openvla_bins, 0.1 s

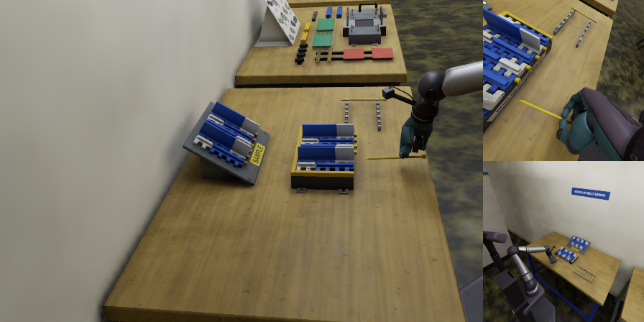R 439 -3 1540, -21 96 17, 19 -13 97, 0, tips 17 37 106, 19 53 108, 7 44 67, -10 41 60, -21 40 55. Base. Camera 766, -8 -89 -45

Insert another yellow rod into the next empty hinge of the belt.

128 128 127 128 128 128 0 128 128 128 128 128 128 128 128 128 128 128 128 128 128 128 128 128 128
